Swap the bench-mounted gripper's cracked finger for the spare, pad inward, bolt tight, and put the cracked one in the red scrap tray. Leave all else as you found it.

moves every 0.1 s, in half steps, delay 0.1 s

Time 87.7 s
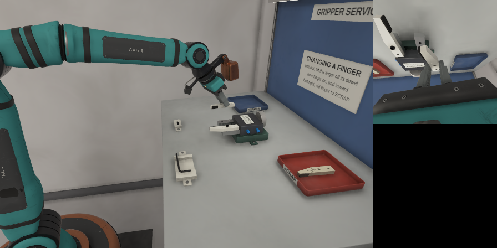C528 R531581433555583513474502597021

R489540469507524489500
R500538486503512494500
R503532494
R502518496
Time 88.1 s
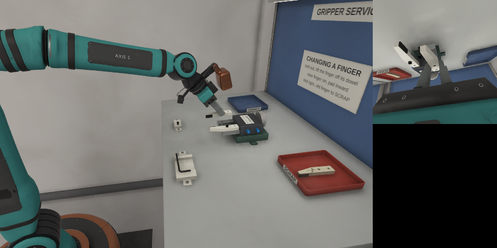C528 R529587427561579508489499599021

hold
hold
hold
hold
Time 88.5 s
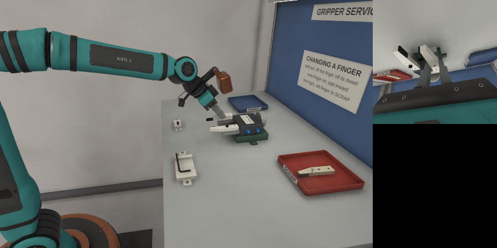C528 R529588427561579507489500599021

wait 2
R500506500
R504510500498502500500
R504516500
R504518502
R500518500498500500500
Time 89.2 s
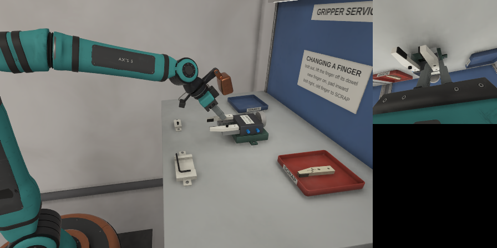C528 R530590427561579506490500599021

R498518500
hold
hold
hold
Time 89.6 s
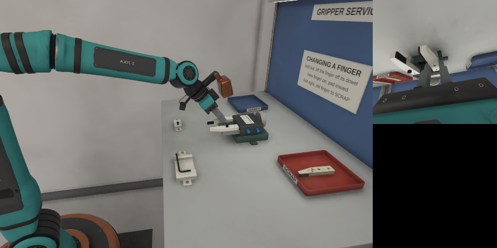C528 R530592427561579506490501599021

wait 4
R500502500500500500515
hold
hold
R498500500
